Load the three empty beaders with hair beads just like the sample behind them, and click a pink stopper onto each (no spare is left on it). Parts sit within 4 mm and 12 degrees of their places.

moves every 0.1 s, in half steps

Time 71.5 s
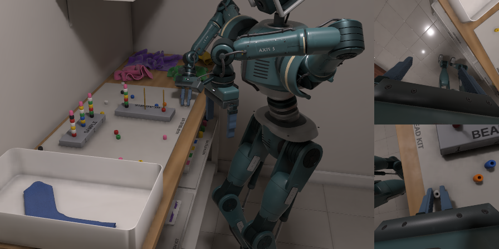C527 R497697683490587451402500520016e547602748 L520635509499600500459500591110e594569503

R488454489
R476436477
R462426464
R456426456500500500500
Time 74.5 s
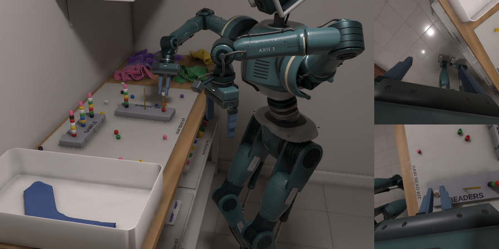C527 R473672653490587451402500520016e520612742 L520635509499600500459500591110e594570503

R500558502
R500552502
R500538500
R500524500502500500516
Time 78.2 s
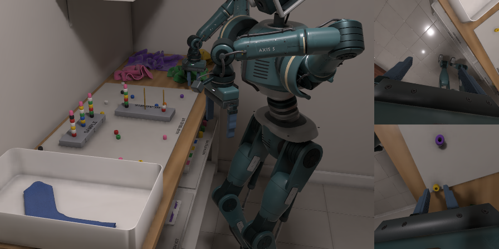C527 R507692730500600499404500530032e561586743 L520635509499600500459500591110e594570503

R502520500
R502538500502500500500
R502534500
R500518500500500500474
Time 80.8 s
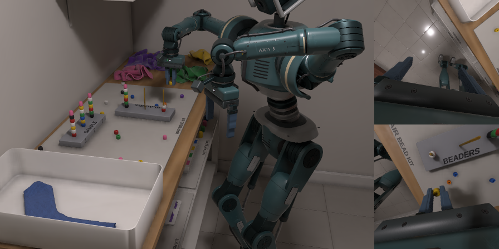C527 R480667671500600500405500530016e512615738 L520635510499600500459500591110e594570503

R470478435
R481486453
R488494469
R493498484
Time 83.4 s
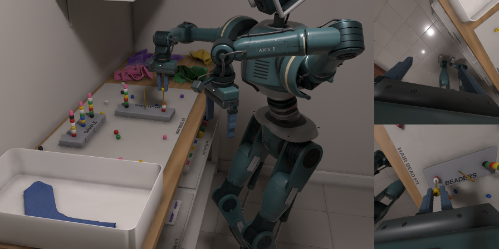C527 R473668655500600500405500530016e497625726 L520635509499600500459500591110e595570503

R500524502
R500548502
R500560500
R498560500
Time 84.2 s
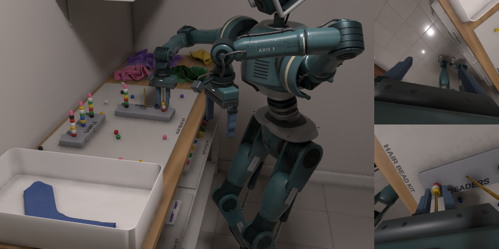C527 R473684655500600500405500530031e498629726 L520635509499600500459500591110e595570503

R500500500
hold
hold
R502482513498506502500
R505464527496514501500
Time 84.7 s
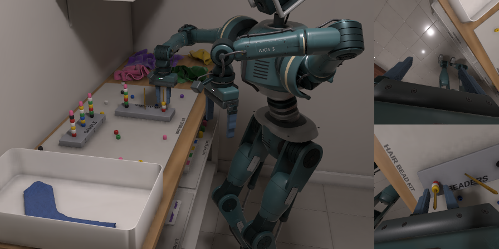C527 R474681657500600499406500533032e499628727 L520635509499600500459500591110e595570503

R502456539493522503500
R498454549493530505500
R490458557493534505500
R484464560491534504500
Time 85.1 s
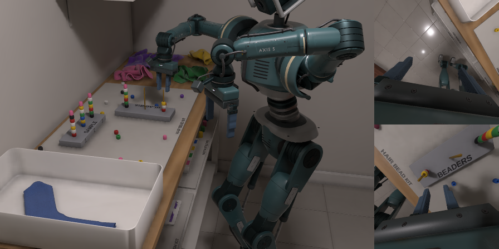C527 R472672668496600494416500554032e510618737 L520635509499600500459500591110e594570503

R477474563491534504500
R470482565493534505500
R467490565495534505500
R465496564494534507500
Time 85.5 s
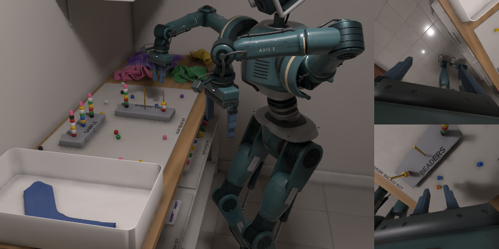C527 R466668682490599490433500574032e521609743 L520635509499600500459500591110e595570503

R463502564494534509500
R458504565494534509500
R457508563494534507500
R457510561496532507500
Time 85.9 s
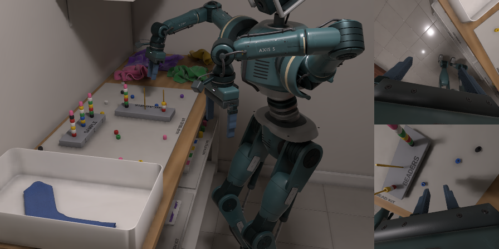C527 R457670696481598490454500589032e528604744 L520635509499600500459500591110e595570503

R455514560496534509500
R455514562496534509500
R455516560498534510500
R454518558498534510500
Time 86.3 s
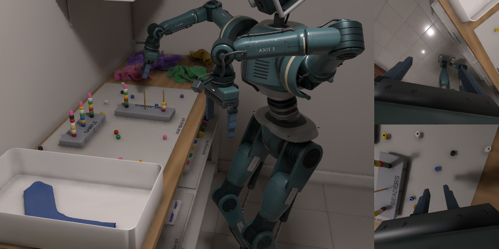C527 R447673710472596494479500598032e529603745 L520635509499600500459500591110e595570503

R454520558498534510500
R453520560500534510500
R454522558500534510500
R454522556500534510500
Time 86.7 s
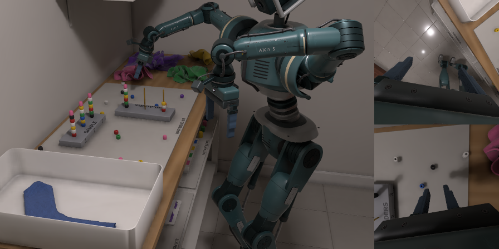C527 R437678723465594501505500600032e526605744 L520635509499600500459500591110e595570503

R454522558502534511500
R454524558502534511500
R456526556502534509500
R456526556502534509500
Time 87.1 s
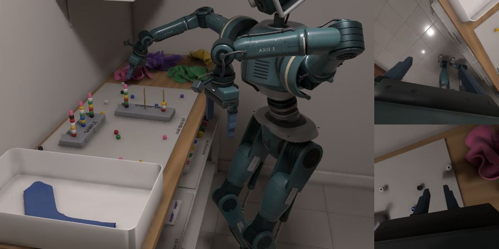C527 R428683734460591511527500596032e520610742 L520635509499600500459500591110e595570503

R454526556504534509500
R456526556504534509500
R461524549504530509500
R469520541505524507500
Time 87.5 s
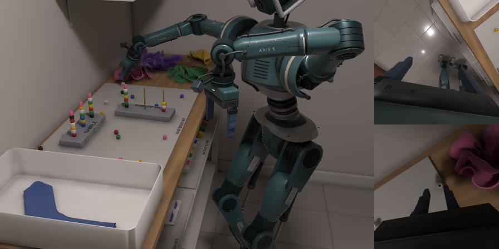C527 R418689747459588525552500586032e513618739 L520635510499600500459500591110e595570503

R478516526503518505500
R487510516502512502500
R493506507
R498502502
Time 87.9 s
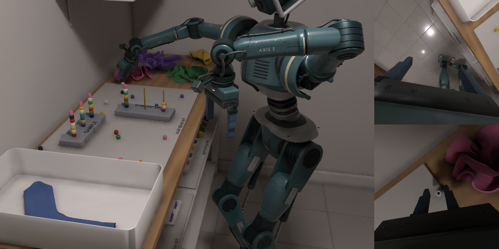C527 R415691750460587529558500581032e509621736 L520635509499600500459500591110e595570503

hold
hold
hold
R502522500
R502540500e491504494
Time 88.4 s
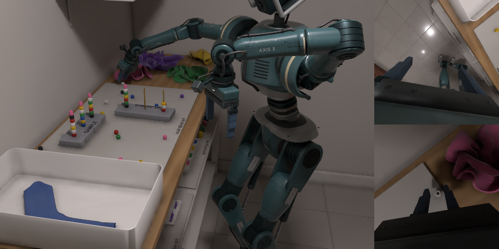C527 R415695750460587529558500582032e509622736 L520635509499600500459500591110e594570503

R502536498
R498516498500500502474
hold
hold
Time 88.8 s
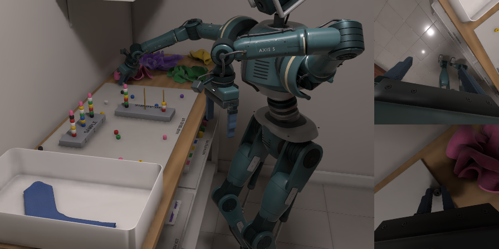C527 R415698750459587529558500582017e508623735 L520635509499600500459500591110e595570503

hold
hold
hold
hold
R508486489500494500500
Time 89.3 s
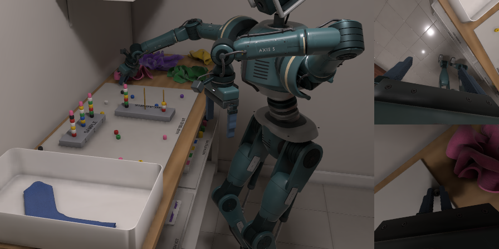C527 R415698750459587529558500582016e508623735 L520635509499600500459500591110e595570503

R519472477500488500500
R526468462500478500500
R530470453500468500500
R533472448500464500500
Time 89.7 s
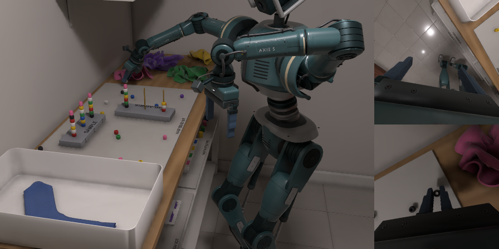C527 R421691741454586521541500591016e515616740 L520635509499600500459500591110e595570503

R533472446500464500500
R534474444500462500500
R534478444500462498500
R536478444500464498500
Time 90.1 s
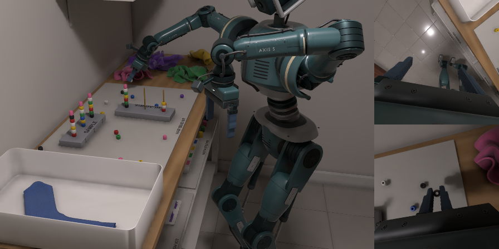C527 R429685728450587507514499599016e523609743 L520635509499600500459500591110e594570503

R536478442500464500500
R536480442500464500500
R536480442500464500500
R536480442498464500500
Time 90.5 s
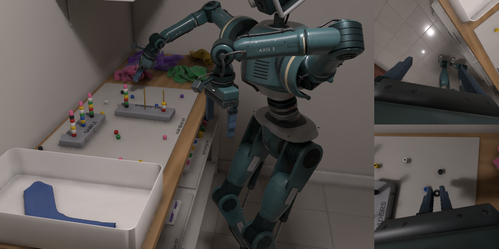C527 R437680716450586494486499599016e529604745 L520635509499600500459500591110e594570503

R536480442498464498500
R536480442500464500500
R538480442500464500500
R538482442500464500500
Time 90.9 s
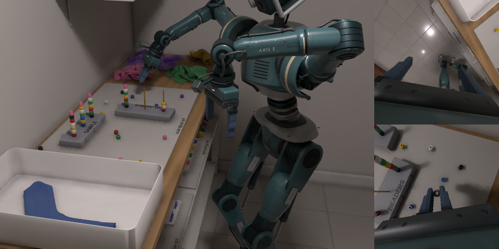C527 R444676705453586482463500593016e533600745 L520635509499600500459500591110e594570503

R538482442500464500500
R538482442500464498500
R538482442500464498500
R538482442500462500500
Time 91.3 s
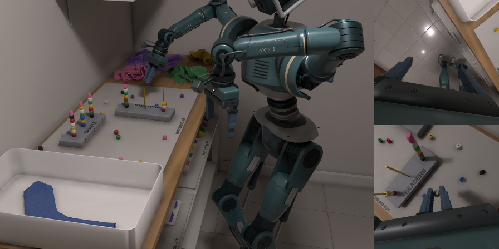C527 R454672690461587469436500577016e535599745 L520635509499600500459500591110e595570503

R538482442500464500500
R540482443500464500500
R540484443500464500500
R540484443500464498500
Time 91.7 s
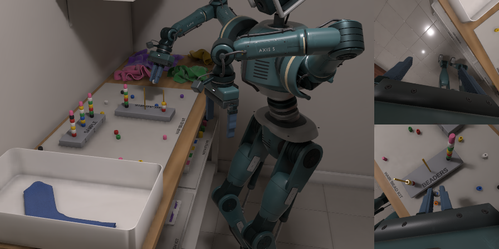C527 R463668678471587459417499556016e535599746 L520635509499600500459500591110e595570503

R538482442498464498500
R538482442498464500500
R538484444500464500500
R535488450500468500500
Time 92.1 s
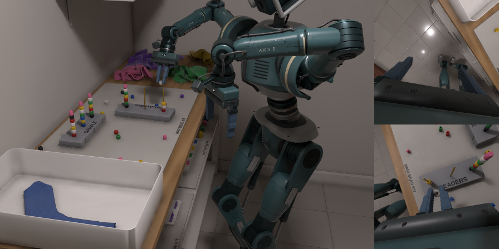C527 R471664665484587453405500532016e531602745 L520635509499600500459500591110e595570503

R527490458500474500500
R518492471500482500500
R508496479500488500500
hold
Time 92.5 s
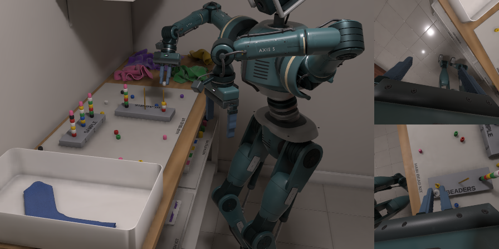C527 R474663659490587451402500520016e527605744 L520635509499600500459500591110e595570503

R500500498
hold
hold
R495502476
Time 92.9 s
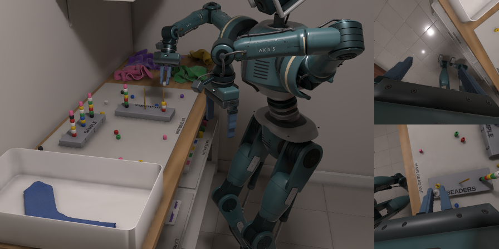C527 R474663659490587451402500520016e527605744 L520635510499600500459500591110e595570503

R492506458
R494510468
R498512489
R500514500
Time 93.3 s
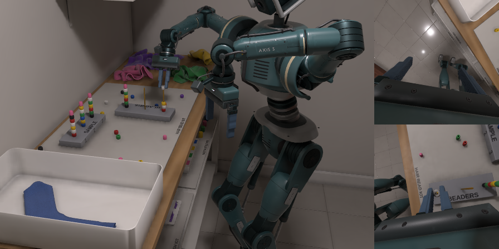C527 R473665653490587451402500520016e521610742 L520635509499600500459500591110e595570503

R500516500
hold
hold
hold
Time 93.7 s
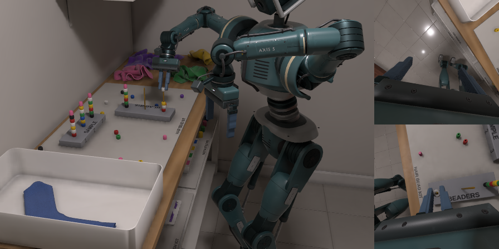C527 R473667653490587451402500520016e520610742 L520635510499600500459500591110e595570503

R500518498
R500536498
R498546500
R498548500
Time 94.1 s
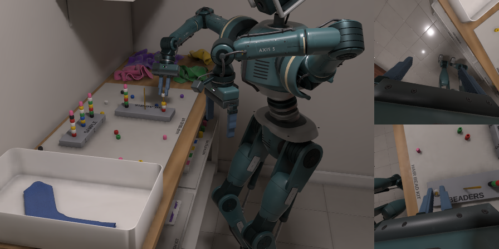C527 R473674653490587451402500520016e520611742 L520635510499600500459500591110e595570503

R500538498
R500524498500500500517
hold
R498504500
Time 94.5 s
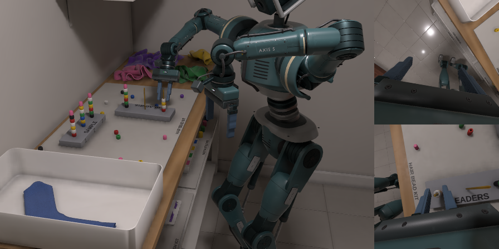C527 R473679653490587451402500520028e518612741 L520635509499600500459500591110e595570503

hold
hold
hold
R502476509
R503450515500498500500
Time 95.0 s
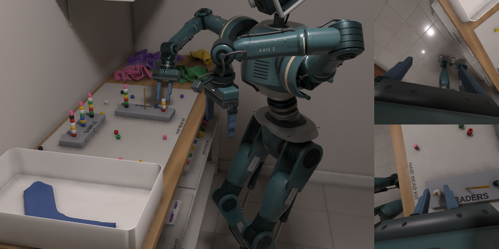C527 R473677654490587451402500520033e519611742 L520635509499600500459500591110e595570503

R495426503
R481418482500496500500
R456436456
R437468438500496498500e411558454
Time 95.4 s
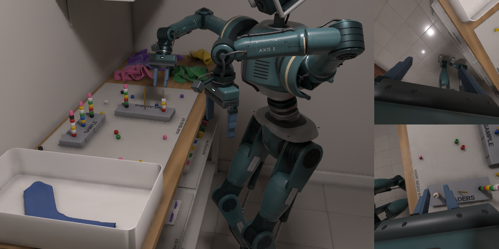C527 R469661650491587451402500518033e515613740 L520635509499600500459500591110e595570503

R426500432500496500500
R422522433500496502500
R425538438498496500500
R426548440
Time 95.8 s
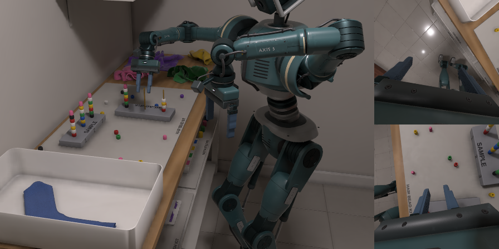C527 R452665636493587450401501514033e497626726 L520635509499600500459500591110e594569503

R428556445500498500500
R429560447500496502500
R433566448
R437570450500498502500
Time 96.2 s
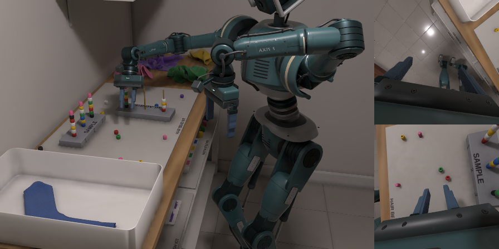C527 R437677624495586450401501511033e487635710 L520635509499600500459500591110e594569503

R447566459502498502500
R460558465502498502500
R474542476
R487530485
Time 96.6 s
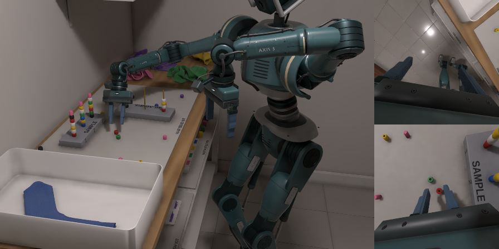C527 R428689615495587450400500510033e483640697 L520635509499600500459500591110e594569503

R495516495500500500500
hold
hold
R500500500
R500504500
